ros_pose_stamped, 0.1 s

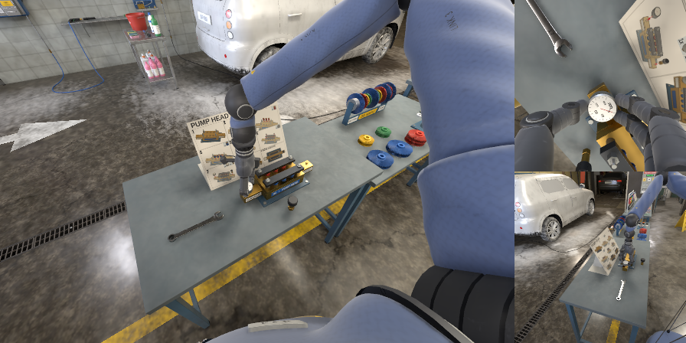R 626 -113 87, 0 0 -100, 94 -34 0, 43, tips 0 -32 177, 15 34 178, -15 34 178. Base. Head -15 46. Camera 135 -26 696, 67 -18 -72, -26 -97 0
pose: {position: {x: 0.6259, y: -0.1126, z: 0.0868}, orientation: {x: -0.819, y: -0.573, z: 0.001, w: 0.000}}
gripper: {position: 0.0434}
thumb: {thumb_x: 0.0000, thumb_y: -0.0319, thumb_z: 0.1767}
index: {index_x: 0.0152, index_y: 0.0341, index_z: 0.1785}
middle: {middle_x: -0.0152, middle_y: 0.0339, middle_z: 0.1778}
base: {forward: 0.0000, left: 0.0000, turn_left: 0.000}
head: {pan: -0.261, tilt: 0.805}

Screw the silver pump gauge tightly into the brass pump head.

pose: {position: {x: 0.6261, y: -0.1122, z: 0.0866}, orientation: {x: -0.860, y: -0.511, z: 0.001, w: 0.001}}
gripper: {position: 0.0262}
thumb: {thumb_x: 0.0000, thumb_y: -0.0200, thumb_z: 0.1727}
index: {index_x: 0.0152, index_y: 0.0211, index_z: 0.1755}
middle: {middle_x: -0.0152, middle_y: 0.0219, middle_z: 0.1758}
